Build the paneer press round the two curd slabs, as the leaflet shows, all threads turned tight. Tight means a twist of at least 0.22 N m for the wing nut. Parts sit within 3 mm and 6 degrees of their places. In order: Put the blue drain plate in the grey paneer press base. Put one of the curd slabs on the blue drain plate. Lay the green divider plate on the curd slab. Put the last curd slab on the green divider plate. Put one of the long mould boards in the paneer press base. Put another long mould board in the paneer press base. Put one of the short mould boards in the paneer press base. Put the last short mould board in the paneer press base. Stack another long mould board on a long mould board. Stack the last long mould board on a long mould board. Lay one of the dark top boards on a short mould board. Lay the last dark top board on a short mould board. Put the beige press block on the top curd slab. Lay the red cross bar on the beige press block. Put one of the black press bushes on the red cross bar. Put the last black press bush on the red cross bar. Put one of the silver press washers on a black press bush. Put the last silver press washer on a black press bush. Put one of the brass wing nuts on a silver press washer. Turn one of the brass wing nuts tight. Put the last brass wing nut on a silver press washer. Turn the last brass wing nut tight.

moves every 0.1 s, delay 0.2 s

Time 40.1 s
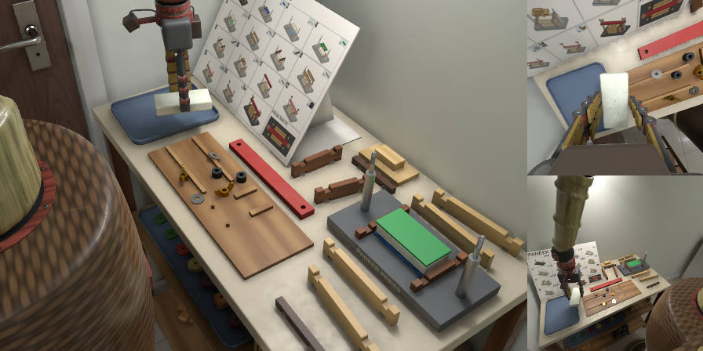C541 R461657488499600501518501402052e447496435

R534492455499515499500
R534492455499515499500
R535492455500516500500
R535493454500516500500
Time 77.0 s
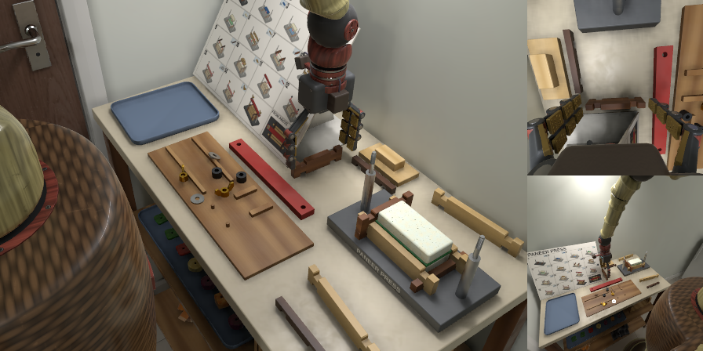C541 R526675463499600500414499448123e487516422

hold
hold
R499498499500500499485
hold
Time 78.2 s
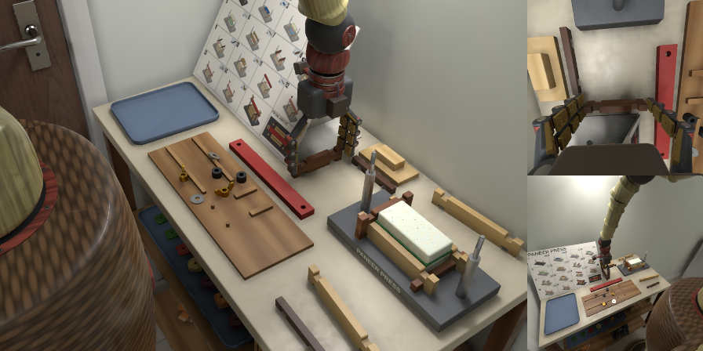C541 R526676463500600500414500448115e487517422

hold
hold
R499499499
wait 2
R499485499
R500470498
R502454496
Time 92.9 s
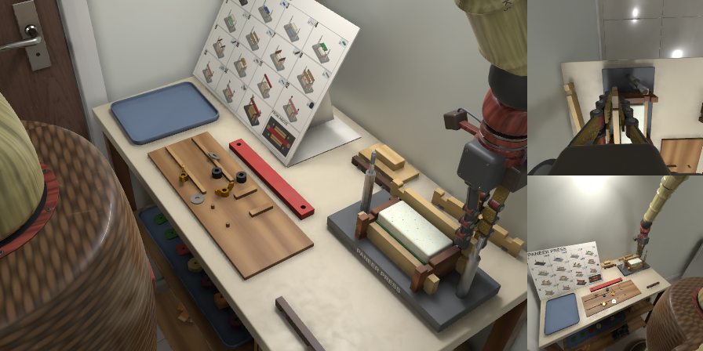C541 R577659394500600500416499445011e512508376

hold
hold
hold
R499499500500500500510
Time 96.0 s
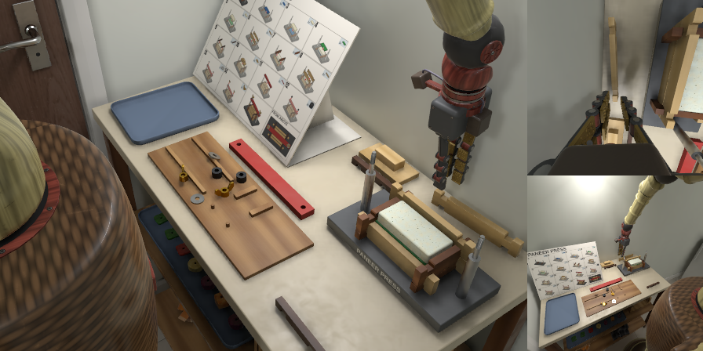C541 R579663435510599509424513437021e508516396

hold
R500504499
R501512500
R501518500
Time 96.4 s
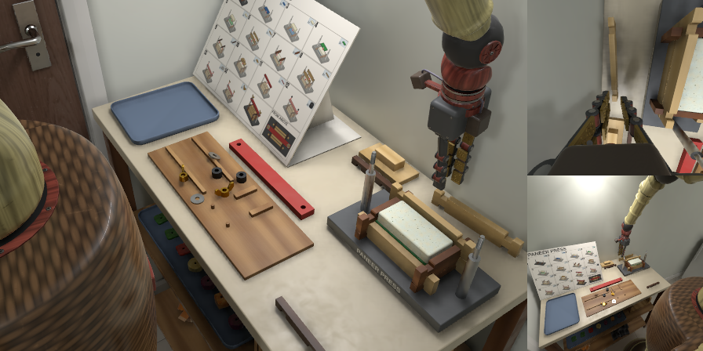C541 R579663435510599509424513437021e508516396

R502516500
R501512500500500499500
R501509500
R499509500
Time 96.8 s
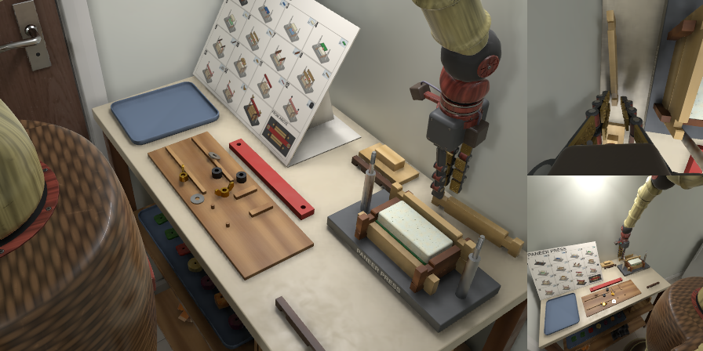C541 R580670436510599509424513437021e510522397

R500506499
R500502499
hold
hold
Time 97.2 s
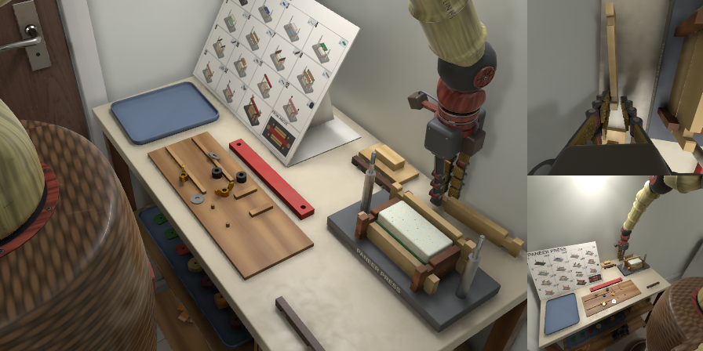C541 R580674436511599509424514437021e511525398

R500498499500500500486
hold
hold
hold
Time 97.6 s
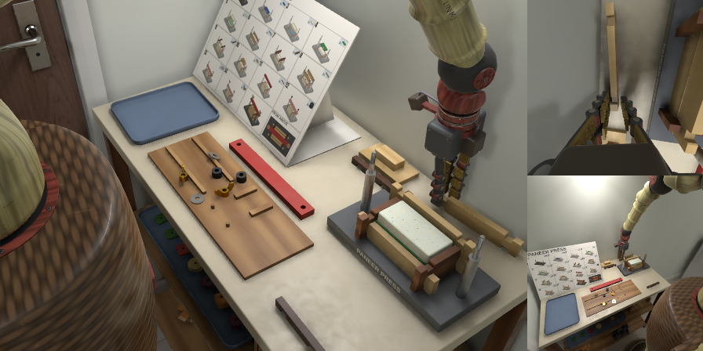C541 R580674436510599509424514437020e511525398

hold
hold
hold
R499499499500500500495
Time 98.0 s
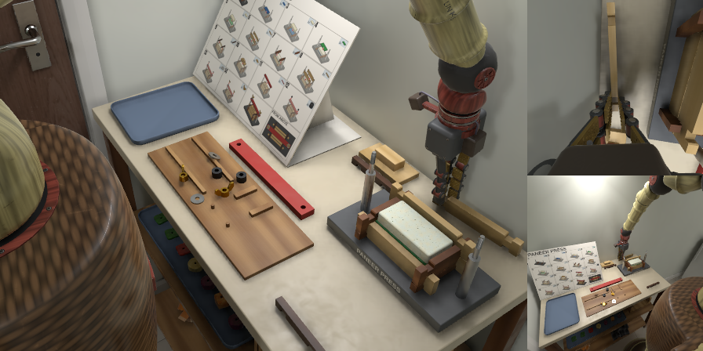C541 R580674436511599509424514437012e511525398

hold
hold
hold
hold
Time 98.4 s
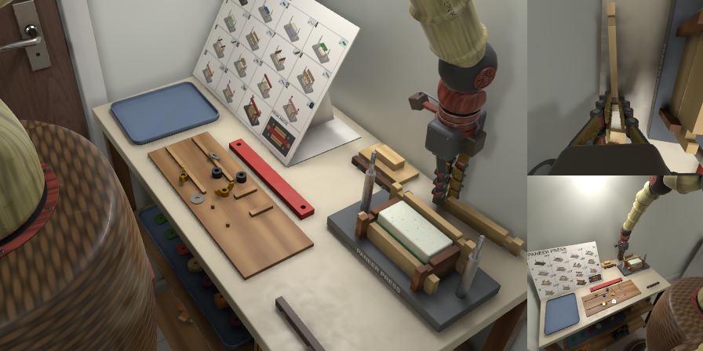C541 R580674436510599508424513437011e511525398

hold
R498485498
R496470496
R493453492500497500500
R486448485500491501500
R478453476500483501500
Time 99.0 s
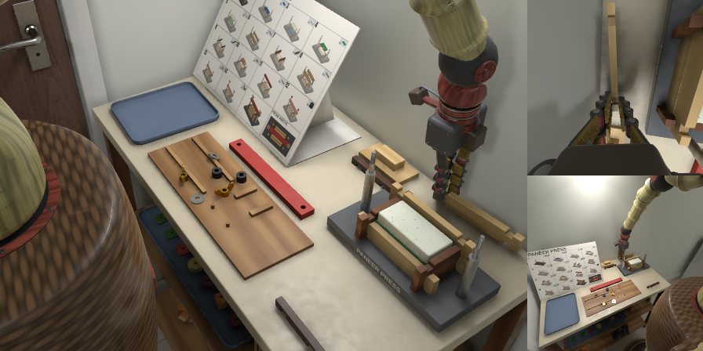C541 R579667435511599509424514437011e508516396

R470464467499475501500
R465477461498468501500
R466485460498464502500
R470489463498462502500
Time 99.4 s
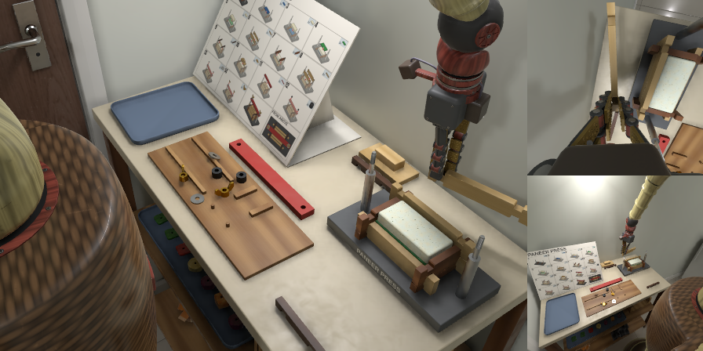C541 R569650425508599511444514418011e501499388

R478490468498461501500
R487489474497461501500
R494489478497461500500
R499488481497461500500
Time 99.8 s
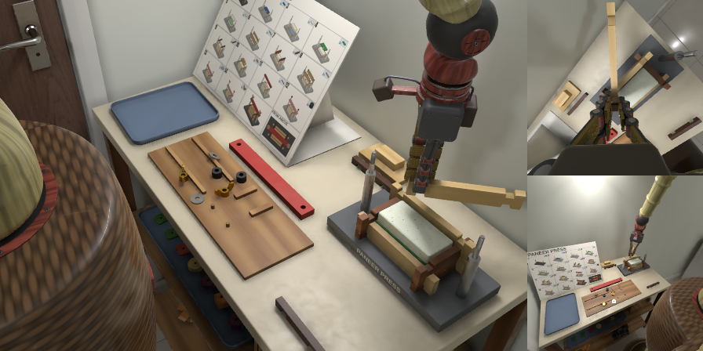C541 R558646411501599511494511401011e498492380

R501489482498461500500
R502488484498462499500
R502488484499462499500
R502488484499461498500
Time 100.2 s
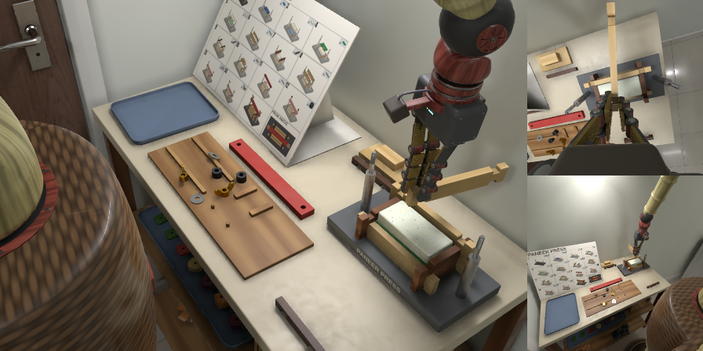C541 R558642404496600507547508412011e497490377

R503489483499461498500
R502489484498462498500
R502489484499462498500
R502488484499462498500
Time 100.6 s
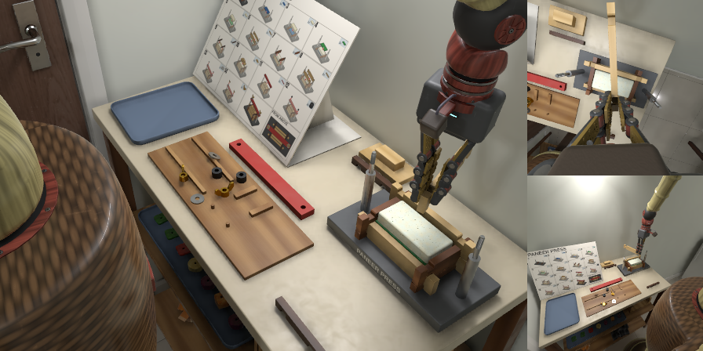C541 R559637397496600503587505450011e496488374

R502489483500462498500
R502490484500462498500
R502493485500462498500
R502502486500466498500
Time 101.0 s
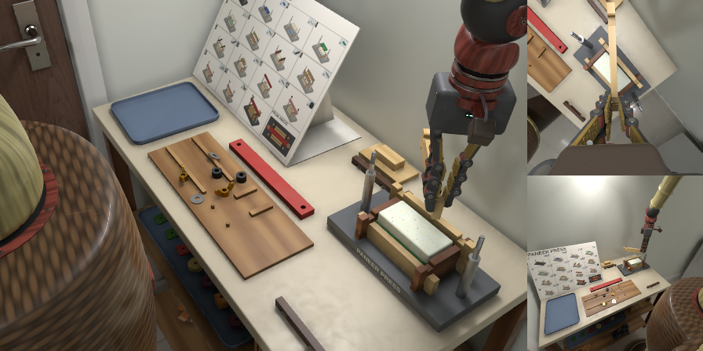C541 R560633391497600501600503503011e494485371

R501514488500471499500
R500528491500479499500
R500535495500487499500
R499532497500493499500
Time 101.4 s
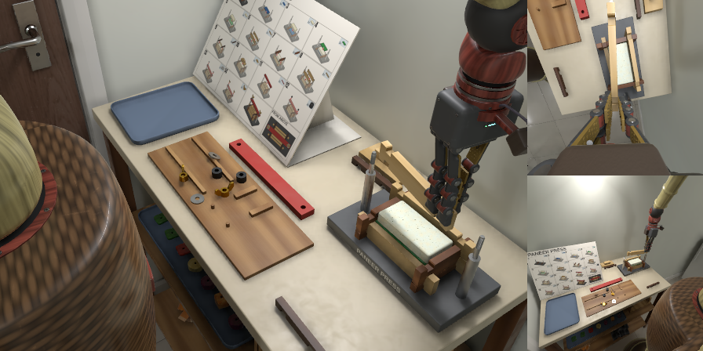C541 R561638385499600500587501549011e496488369

R499522499
R498510500
R498502500
hold
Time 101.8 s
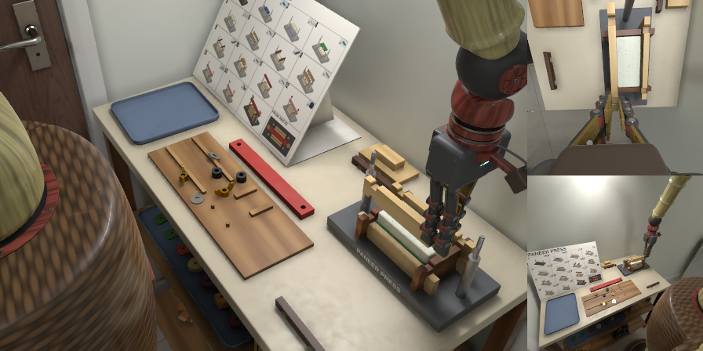C541 R562649385500600500584500555011e501494370

hold
R499503500
R499507500501500501500
R499510500
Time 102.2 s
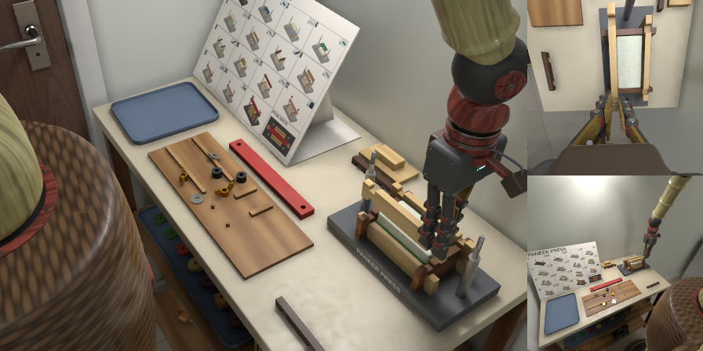C541 R561649385500600500584500555011e501495370

R499509500
R498509499
R498508499500500499500
R499507499
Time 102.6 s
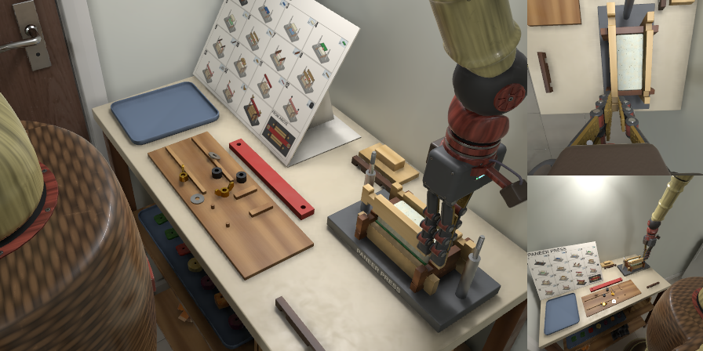C541 R561654385499600501584500555011e503498370

R499507500
R499507499
R499507499
R499505499
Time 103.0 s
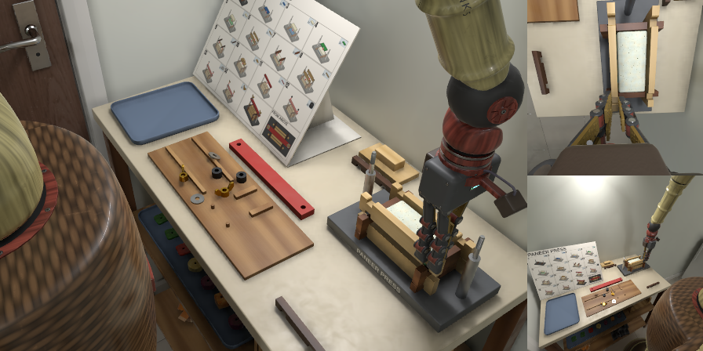C541 R561658385500600500584500555011e504501371

R498504500
hold
hold
R499500500500500500510
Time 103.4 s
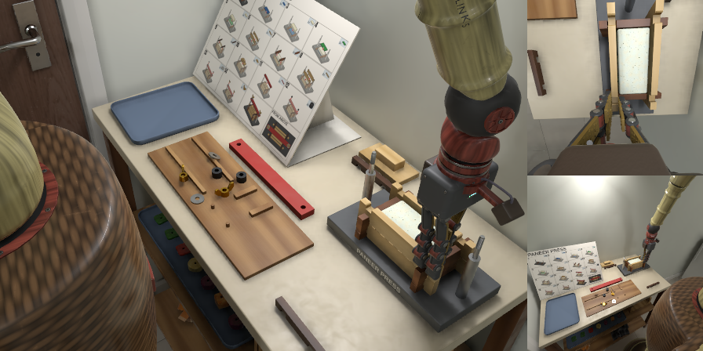C541 R561660385500600500584500555011e505502371

R499499500
hold
hold
hold
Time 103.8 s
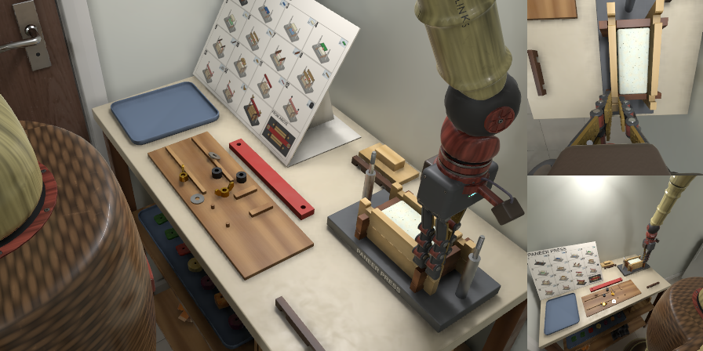C541 R561660385500600500584500555011e505502371

R498498499
hold
hold
hold
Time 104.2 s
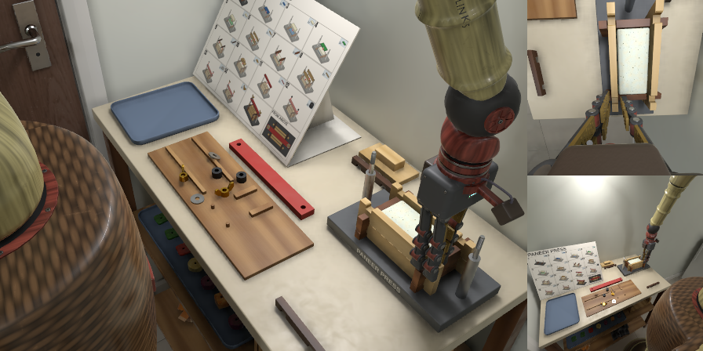C541 R561660385500600500584500555021e505502371

R499488500
R498478499
R493476497
R483484494
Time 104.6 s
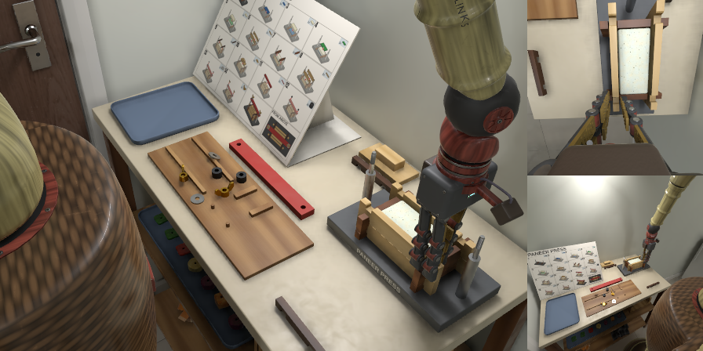C541 R561658385500600500584500555021e503499371

R471495491
R462504488
R454509485500501500500
R452509484
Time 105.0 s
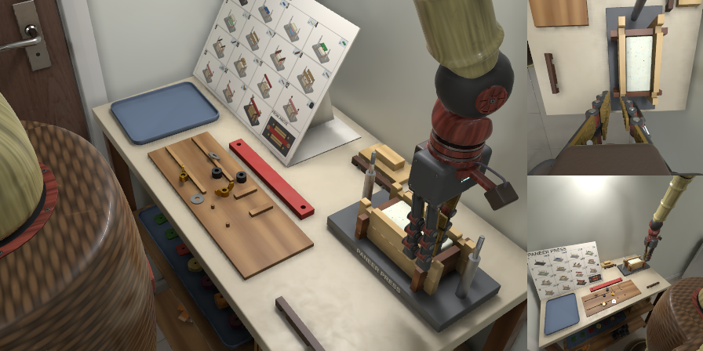C541 R553653382500600501584500555021e498493369

R450508484
R450509484
R451509484500501501500
R453509485
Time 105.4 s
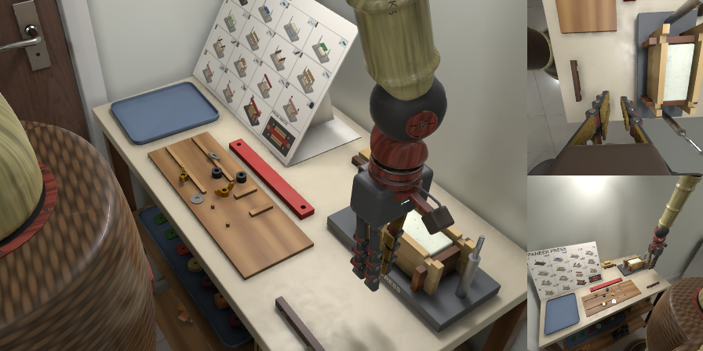C541 R531658375501600501584499554021e493490367

R460510487
R468512490
R481514493
R491514497
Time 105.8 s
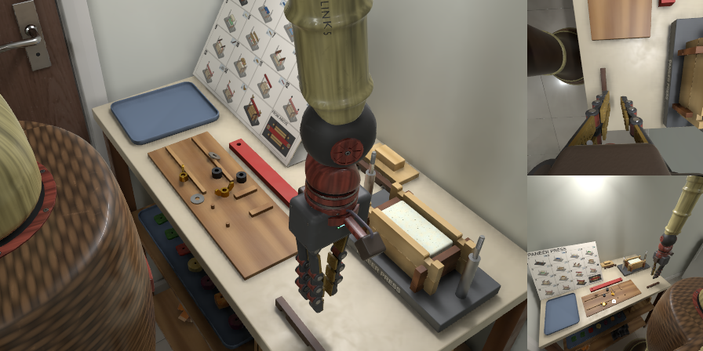C541 R514663370500600501585499553021e491491365

R498509499
hold
R499498499
hold
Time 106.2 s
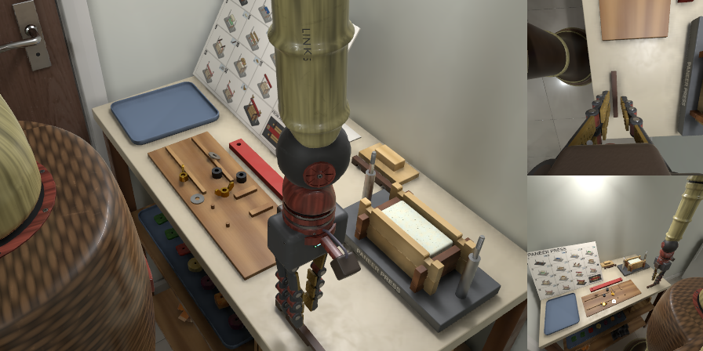C541 R512667369500600500585500553021e492495365

hold
hold
R499509500
R499518500500501500500
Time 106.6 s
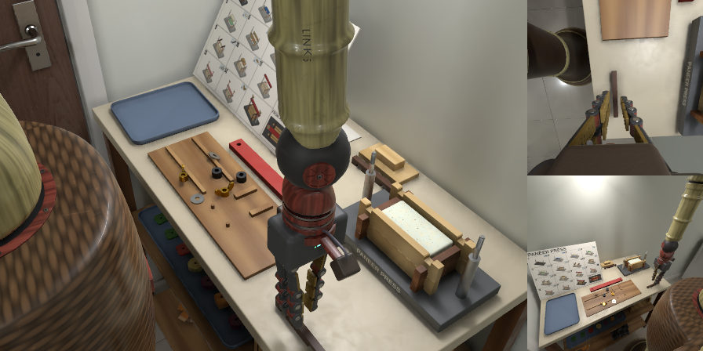C541 R512667369500600501585500553021e492495365

R498519500
R500512500
R499509499
R498507499
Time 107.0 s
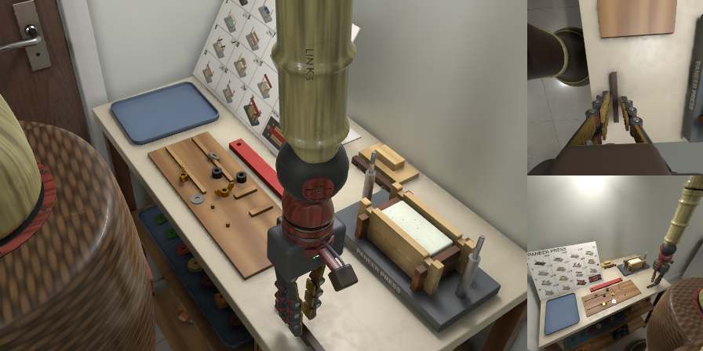C541 R512674369500600500585500552021e496501366

R499504500
hold
hold
R499499499500500500486
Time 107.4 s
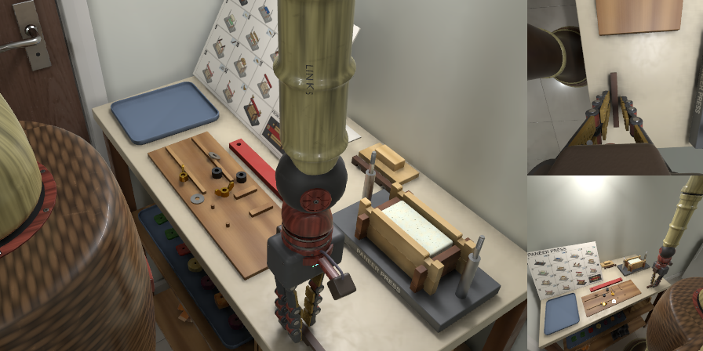C541 R512676369500600500585500552021e496503366

hold
hold
hold
hold
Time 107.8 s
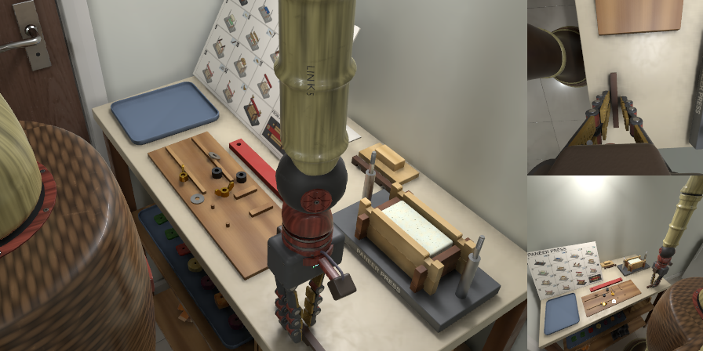C541 R512676369500600500585500552021e497503366

hold
hold
hold
hold
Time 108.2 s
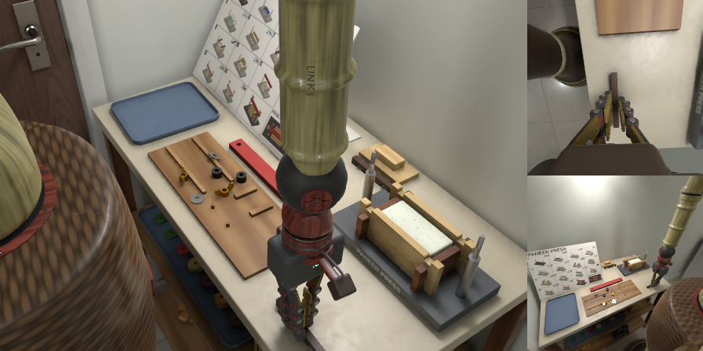C541 R512676369500600500585500552012e497503366

R499498500500500499496
hold
R499499499500500500500
hold
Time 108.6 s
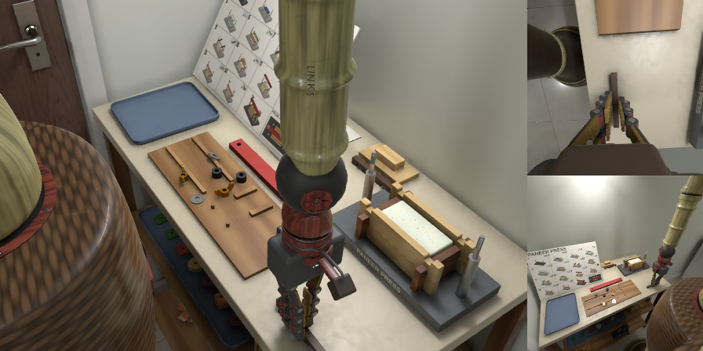C541 R512676369500600500585500552011e497503366

hold
hold
hold
hold
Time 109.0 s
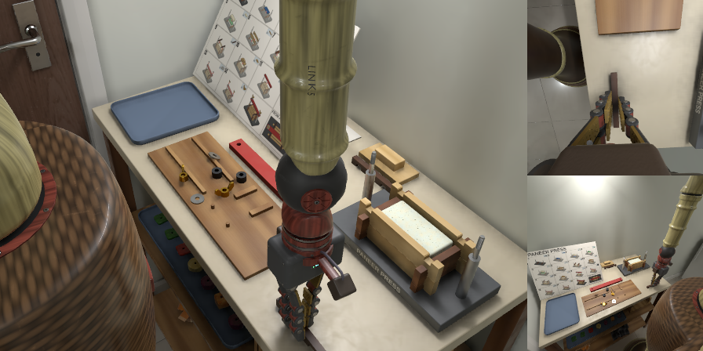C541 R512676369500600500585500552011e497503366

hold
R500487501500501500500
R502475504500504500500
R509470514500512500500
R517472524500521500500
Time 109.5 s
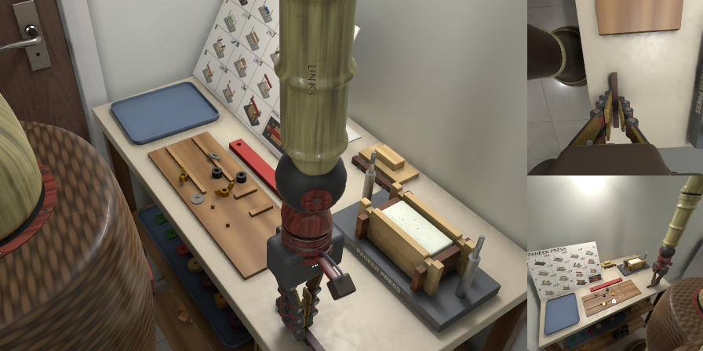C541 R512673370500600500586500551011e495499366

R525473533500529500500
R529474537500533500500
R530474539501535500500
R529474539501536500500
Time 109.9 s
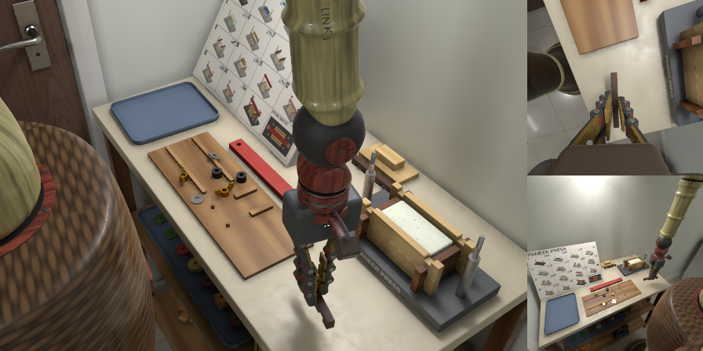C541 R520662380501600500598500521011e492491373

R528473538501536500500
R529474538501535500500
R530473538501535500500
R529474538501535500500
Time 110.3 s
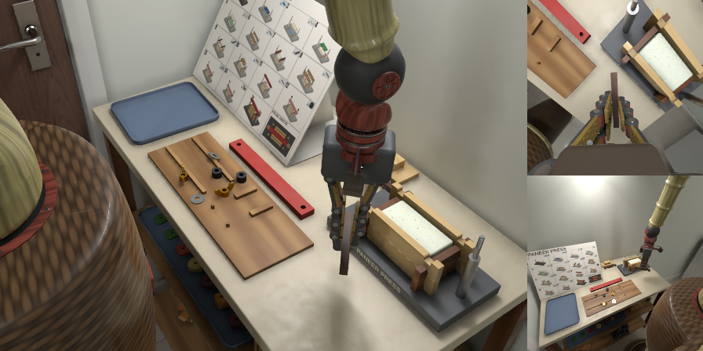C541 R534651398500600500594500465011e490487380

R527478536500533500500
R524484532500530500500
R519497524501524500500
R514510516501517499500
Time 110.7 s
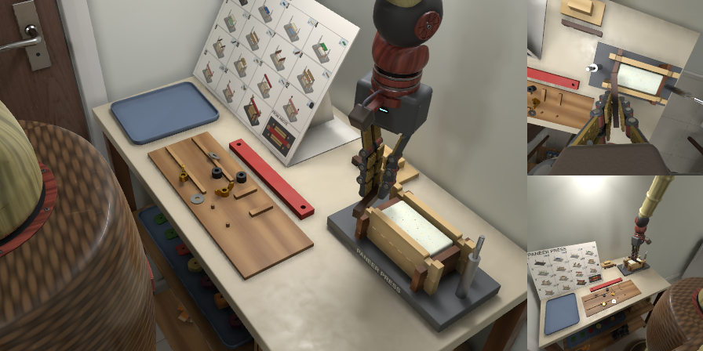C541 R545643412500600499571500430011e490487386

R507518507501509500500
R503516502501504499500
R500509499
Re509504504
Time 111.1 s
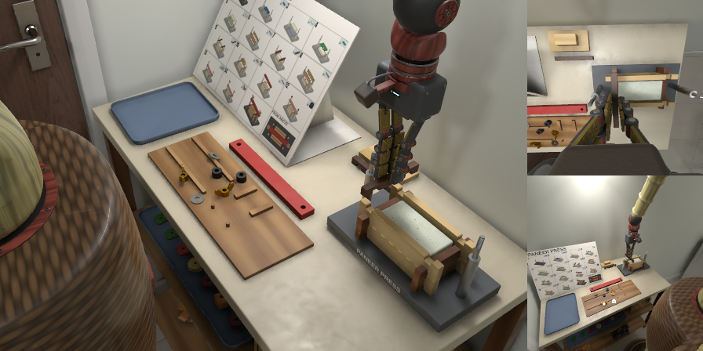C541 R550647419499600500555500417011e494494390

hold
hold
R499504499
R499508499
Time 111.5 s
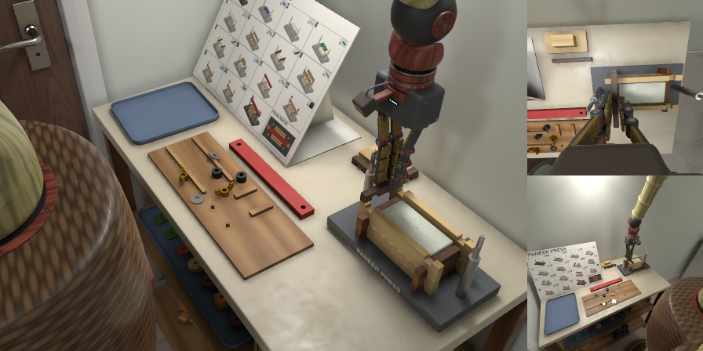C541 R550649419501600500555500416011e495493390

R499510499
R500509499
R500509498
R499509498
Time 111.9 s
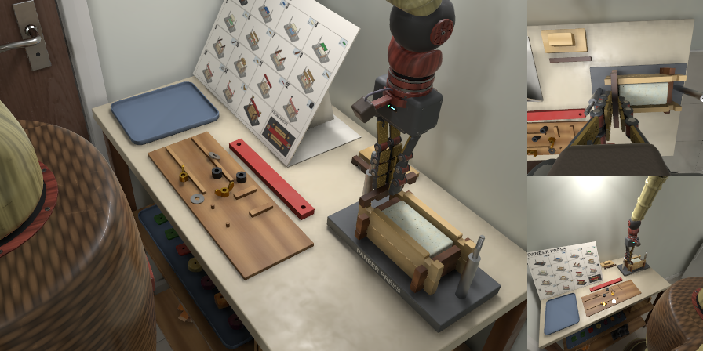C541 R550653419500600500555500416011e497496391

R499508499
R499507499
R500505499
R500504498
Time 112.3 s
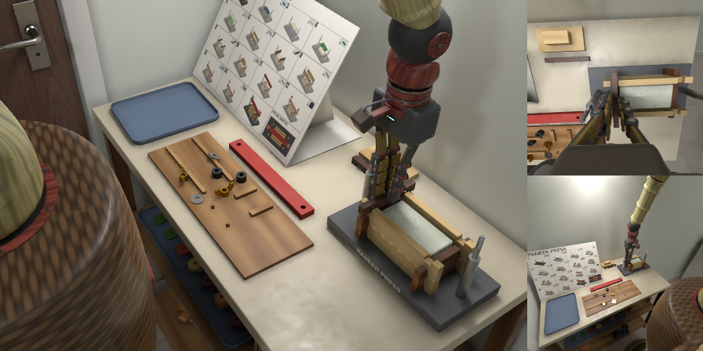C541 R550657419500600500555500416011e498499392

hold
hold
R499498499500500500510
R499498499500500500508
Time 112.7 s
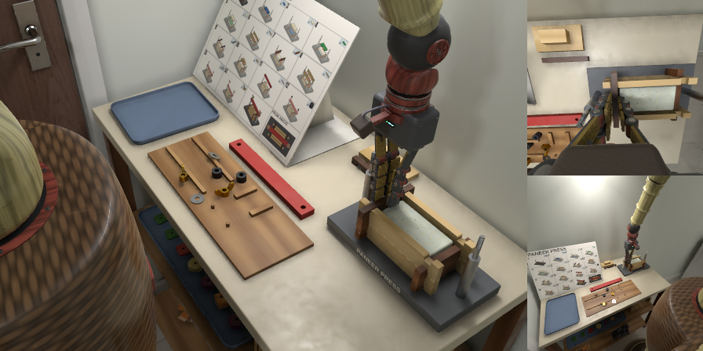C541 R550658419500600500555500416011e499500392

hold
R499498498
hold
hold
hold
